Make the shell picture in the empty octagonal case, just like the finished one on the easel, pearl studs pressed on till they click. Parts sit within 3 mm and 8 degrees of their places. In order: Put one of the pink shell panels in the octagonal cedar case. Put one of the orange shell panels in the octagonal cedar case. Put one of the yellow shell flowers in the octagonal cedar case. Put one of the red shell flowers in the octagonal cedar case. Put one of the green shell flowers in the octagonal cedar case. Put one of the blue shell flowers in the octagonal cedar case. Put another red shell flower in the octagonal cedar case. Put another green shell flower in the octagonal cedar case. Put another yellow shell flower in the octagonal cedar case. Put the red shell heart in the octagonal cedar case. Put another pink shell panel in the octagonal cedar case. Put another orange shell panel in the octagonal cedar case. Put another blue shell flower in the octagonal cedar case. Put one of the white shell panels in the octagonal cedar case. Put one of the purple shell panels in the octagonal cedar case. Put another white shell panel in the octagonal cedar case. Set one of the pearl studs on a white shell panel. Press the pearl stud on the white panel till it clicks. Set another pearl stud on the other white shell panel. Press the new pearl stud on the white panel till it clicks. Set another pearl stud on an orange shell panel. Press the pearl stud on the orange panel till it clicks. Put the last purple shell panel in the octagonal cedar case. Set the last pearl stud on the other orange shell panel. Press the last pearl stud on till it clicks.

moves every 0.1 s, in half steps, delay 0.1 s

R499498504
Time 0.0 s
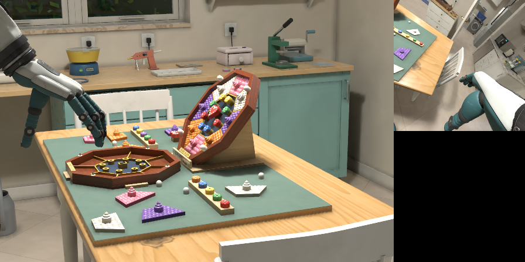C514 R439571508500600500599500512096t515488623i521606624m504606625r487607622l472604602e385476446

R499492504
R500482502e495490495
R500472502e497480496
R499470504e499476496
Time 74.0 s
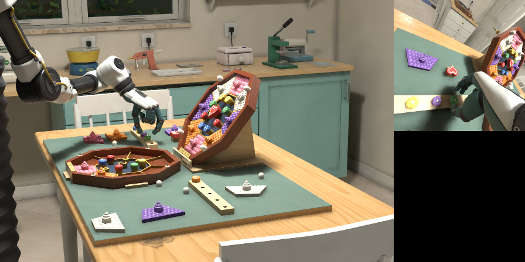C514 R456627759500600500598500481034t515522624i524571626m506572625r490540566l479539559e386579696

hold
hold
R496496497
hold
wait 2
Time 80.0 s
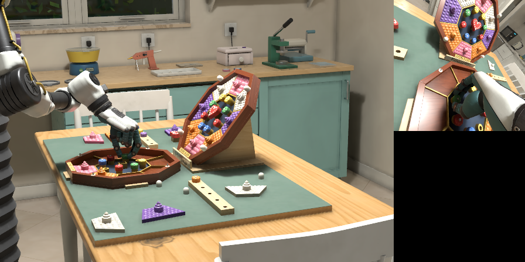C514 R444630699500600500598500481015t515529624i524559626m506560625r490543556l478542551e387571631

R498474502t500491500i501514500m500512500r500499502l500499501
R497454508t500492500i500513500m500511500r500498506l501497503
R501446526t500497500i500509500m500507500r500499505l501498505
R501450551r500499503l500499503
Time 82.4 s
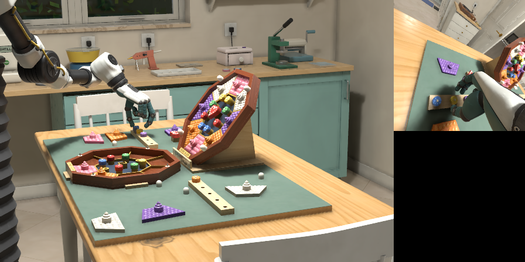C514 R448627782500600500598500481034t515522625i524571626m506572625r490541566l479539559e382569718

hold
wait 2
R497496496
hold
hold
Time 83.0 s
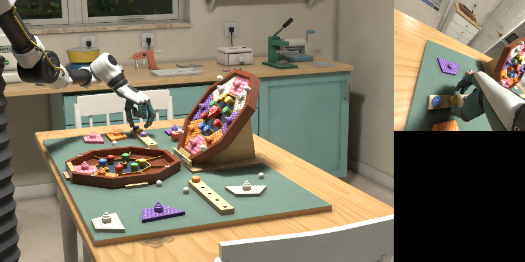C514 R448627782500600500598500481034t515522625i524571626m506572625r490541566l479539559e382569718

hold
R498508500t500505500i500494500m500495500
R498518498
R498518498t500505500i500494500
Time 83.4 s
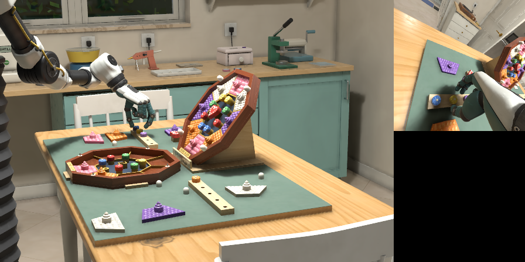C514 R448629782500600500598500481030t515524625i524569626m506570625r490541566l479539559e382569718

R498512500t500505500i500493500m500495500
R498504500t500505500i500494500m500495500
Rt500505500i500493500
Rt500505500i500493499m500495500
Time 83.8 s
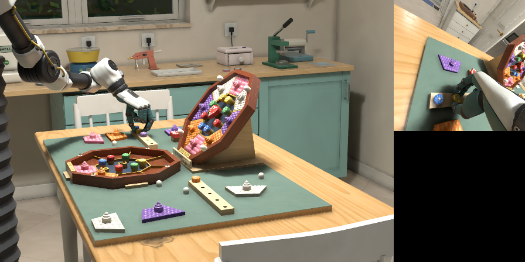C514 R448632782500600500598500481019t515529625i524562626m506564625r490541566l479539559e382569718

Rt500499500i499498499m500495500
hold
Rt501506499i499496499m500500499
Rt501513497i499493499m500499499r500500499l500500499
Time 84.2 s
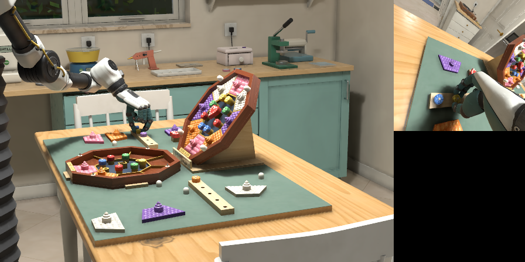C514 R448632782500600500598500481016t514528625i524560626m506560626r490541566l479539559e382569718

R496494499t501514496m500498498r500500497l501500497
R496474497t501512497i499492498
R499452496m500495498r500500497
R499440480i498491497r500500497l501500497
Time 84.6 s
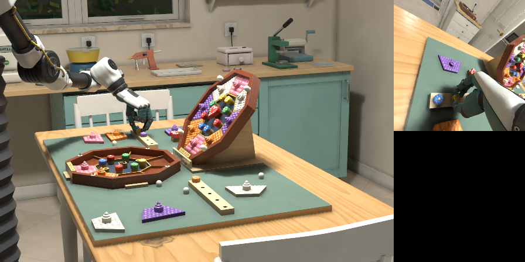C514 R448630782500600500598500481014t514532624i525560627m506561625r490541563l479539557e382569718

R502440458500502500500
R504456426t502512497r500500497
R505474406t502514496r500500497l500500498
R504490394t503515496i498491497m500495498l500500498
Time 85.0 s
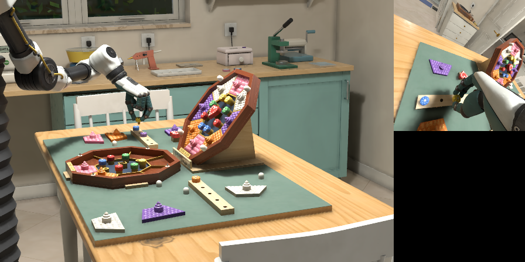C514 R448619774500600500598500480014t514531625i524558626m506560625r490540560l480539554e381574710

R506494392r500501497l500501498
R507496390
R504496394
R504496394r499501499l500501499
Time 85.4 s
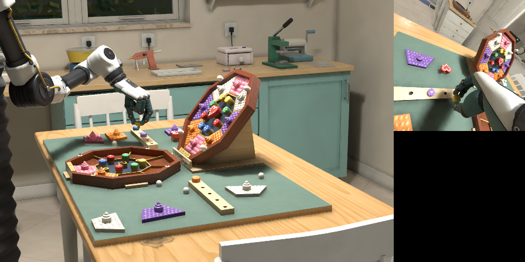C514 R450618749500600500598500480013t514531625i524558626m506560625r490541557l479540552e383583683

R504498394
R506498392
R506498392
R506496394r500501499l500501500
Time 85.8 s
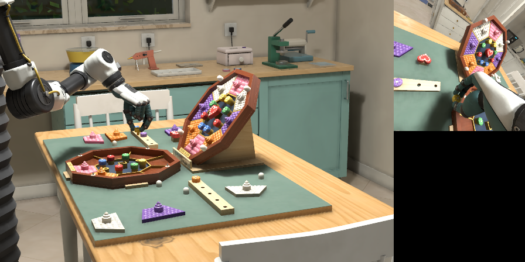C514 R451619727500600500598500480013t514531625i524558626m506560625r490542556l479541551e389581658

R506498394
R506500396
R505506400
R503522420
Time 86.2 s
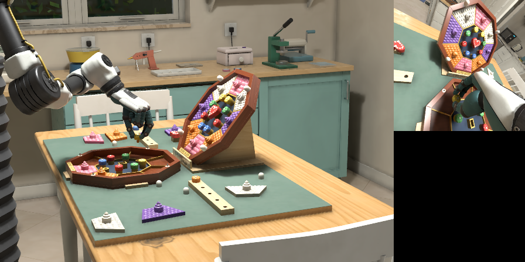C514 R453619707500600500598500480013t514531625i524558626m506560625r490543556l478542551e398570637

R501536444
R502534472
R499524492
R498512502
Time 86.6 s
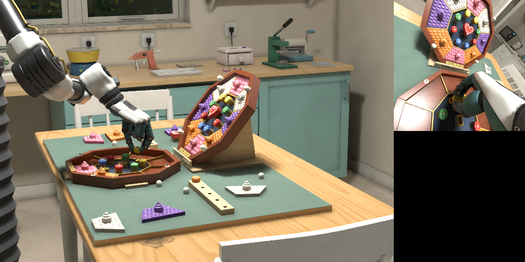C514 R453625694500600500598500480013t514531625i524558626m506560625r490543556l478542551e402560625

hold
hold
hold
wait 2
R501498504
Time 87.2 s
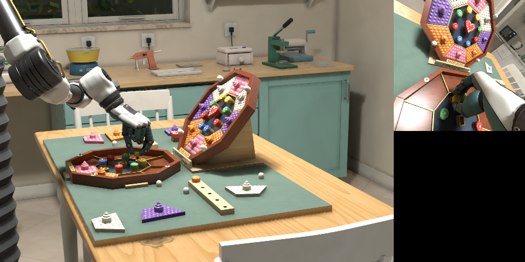C514 R453627694500600500598500480013t514531625i524558626m506560625r490543556l478542551e401560625

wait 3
R499496504
hold
R499500506
R499506504
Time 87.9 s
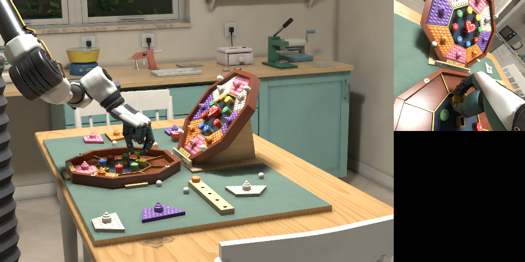C514 R454627695500600500598500480013t514531625i524558626m506560625r490543556l478542551e402561625

R499510504
R500510502
R498510502
R498508502
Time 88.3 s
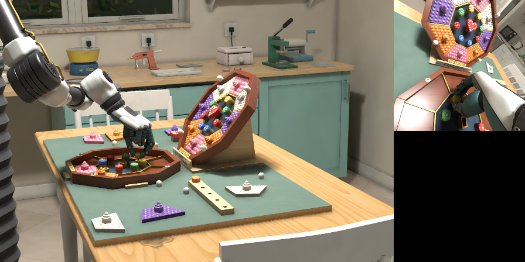C514 R454629695500600500598500480013t514531625i524558626m506560625r490543556l478542551e399563626

R497504504
R500500502
hold
hold
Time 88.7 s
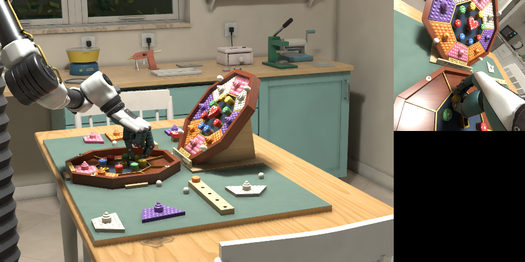C514 R454630695500600500598500480013t514531625i524558626m506560625r490543556l478542551e399564627

hold
Rt502507498i499495498m500497499
R500496502t501500500i500499500m500499500
Rt500498500i500502500m500502500
R499492504t500496500i500504500m500505500
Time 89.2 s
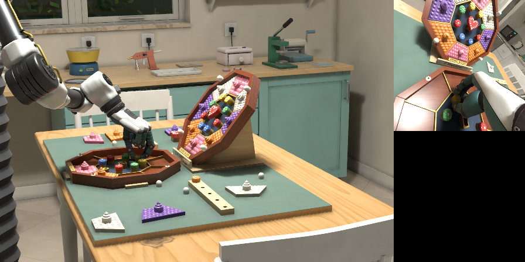C514 R454630695500600500598500480015t515530625i525559627m506561625r490543556l478542551e399563627

R497474504t500491500i500513499m500511500r500499502l500499501
R499454506500502500500t500492499i499512499r500497503l500500503
R503444521500506500500t500497499i499508499m500505500r500498506l500499504
R509446538500508500500i499501500r500499504l501497504
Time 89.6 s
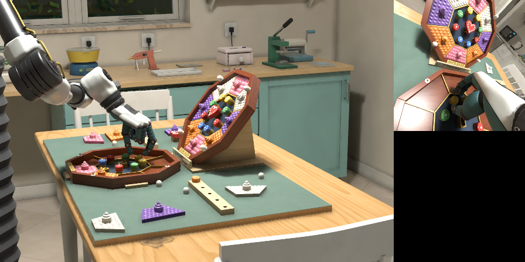C514 R454624695500600500598500479034t514522625i524571626m506571625r490541558l478541553e404559626

R513464550500510500500m500499500l501498505
R513486550500512500500r500500502
R506498533r500500502
Rr500500502l500500502
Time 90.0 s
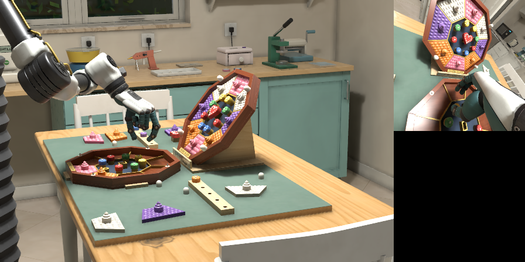C514 R456618703500600501596500473032t515523624i524570626m506570625r490540562l479539558e404565634

Rr500500502
Rr500500502
Rr500500502
R502498514t500488500i500512499m500512500
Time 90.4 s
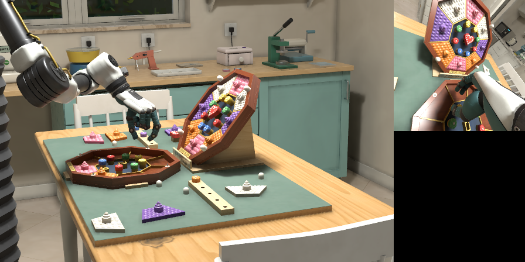C514 R457619705500600500596500472032t515523624i524570626m506570625r490540565l478539560e403567636

R505496537498496500500
R508496564498490500500i500510500
R511498586500486500500
R515498599500482500500
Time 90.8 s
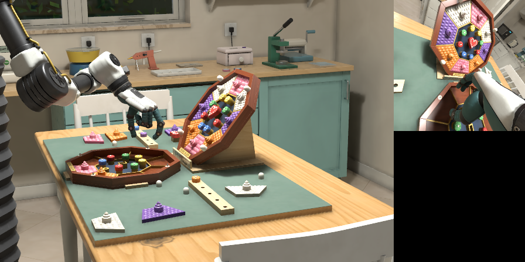C514 R458618711500600500597500475054t514513624i524581625m506581625r490540566l478539560e400572643

R516498603500478500500
R516498603500476500500
R517498601500472500500
R519496597500470498500
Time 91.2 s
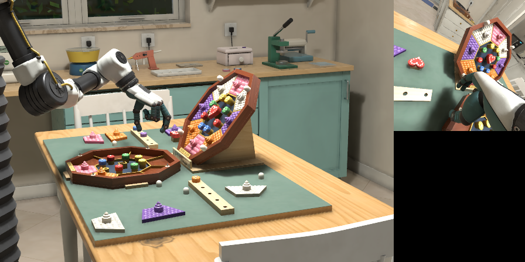C514 R462619734499600499600501491056t515511624i524582626m506582625r490540566l478539560e396579669

R522496592502466498500
R527496584502466498500
R536496575502466500500
R545504573502468500500
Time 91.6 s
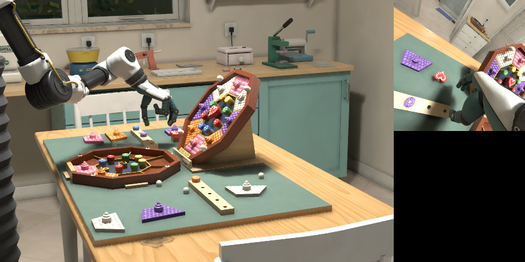C514 R466619750500600500599500512056t515511624i524582626m506582625r490540566l478539560e397578681

R554516568500472498500
R549528555500482498500
R532536535502490500500
R514532516
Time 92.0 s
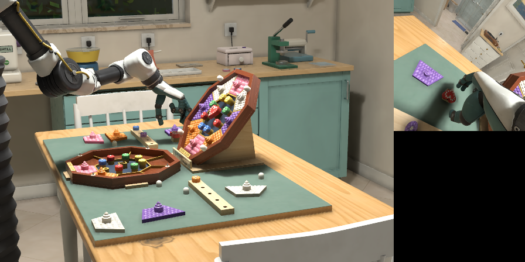C514 R478623765500600499595501532056t515511624i524582626m506582625r490540566l478539560e402572697

hold
R498500498
hold
hold
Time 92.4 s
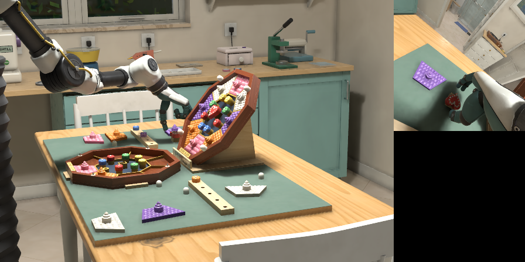C514 R479627767499600500595501533056t515511624i524582626m506582625r490540566l478539560e402571698

hold
hold
R498496498
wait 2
R498494498
hold
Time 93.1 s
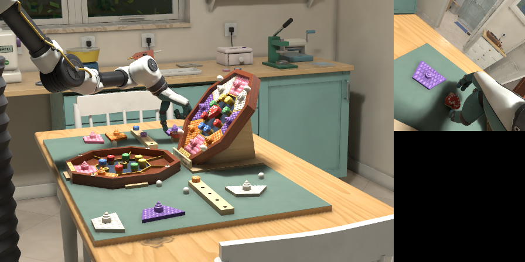C514 R479627766499600500595500533056t515511624i524582626m506582625r490540566l478539560e402571698

hold
R496510497t500507501i500495500m500495500
R496522497
R496522497i500495500m500495500
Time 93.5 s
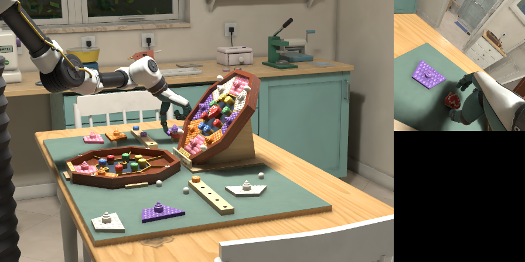C514 R479628766499600500595501533051t515514624i524580626m506580625r490540566l478539560e402571698

R498514500t500504500i500494500m500495500
Rt500504500i500494500m500495500
Rt500505500i500494500m500495500
Rt500505500i500494500m500495500
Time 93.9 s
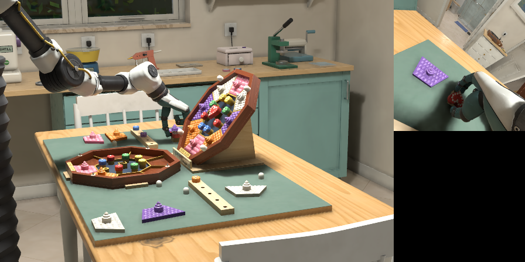C514 R479631766499600500595500533037t515521625i524572626m506573625r490540566l478539560e402571699

Rt500505500i500494500m500495500
Rt500505500i500494500m500495500
Rt500506500i500498500m500495500
Rt500504499i500497499m500498499
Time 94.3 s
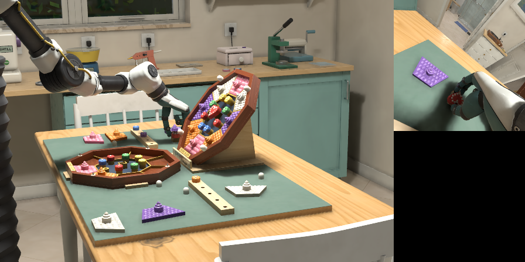C514 R479631766500600500595500533028t515524625i524567626m506569626r490540566l478539560e402571699

Rt501511497i499494498m500496498r500500498l501500498
Rt502517495i499491497m500493497r500500497
R498492498t502518495i498490497m500492497l501500497
R498472498m500491497r500500497
